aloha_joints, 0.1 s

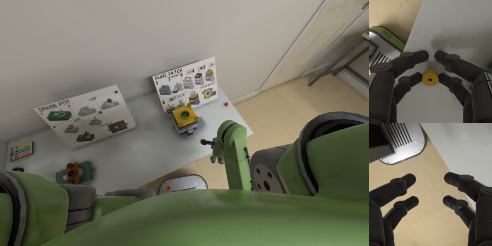R joints -2 -49 34 131 113 156 134, 236 -192 184, 0 0 -100, 95 -32 0, 37, tips 18 -27 146, 18 26 147, -18 26 146, -18 -26 146. L joints 81 -28 49 68 145 109 -76, 133 517 36, 0 0 -100, 77 64 0, 7, tips 19 12 145, 18 -10 145, -18 -19 147, -18 19 147. Torso joints 811. Base. Camera 92 -9 858, 44 -8 -89, -17 -99 0
[1.406, -0.480, 0.863, 1.182, 2.529, 1.902, -1.319, 0.05, 0.019, 0.012, 0.145, 0.018, -0.010, 0.145, -0.018, -0.019, 0.147, -0.018, 0.019, 0.147, -0.029, -0.851, 0.586, 2.287, 1.979, 2.715, 2.339, 0.29, 0.018, -0.027, 0.146, 0.018, 0.026, 0.147, -0.018, 0.026, 0.146, -0.018, -0.026, 0.146, 0.811, 0.000, 0.000, 0.000]

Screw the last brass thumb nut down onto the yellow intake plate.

[1.406, -0.513, 0.922, 1.210, 2.486, 1.984, -1.362, 0.13, 0.019, 0.016, 0.147, 0.018, -0.016, 0.147, -0.018, -0.016, 0.147, -0.018, 0.016, 0.147, -0.029, -0.851, 0.586, 2.287, 1.979, 2.715, 2.339, 0.30, 0.018, -0.027, 0.147, 0.018, 0.026, 0.147, -0.018, 0.025, 0.146, -0.018, -0.025, 0.147, 0.811, 0.000, 0.000, 0.000]
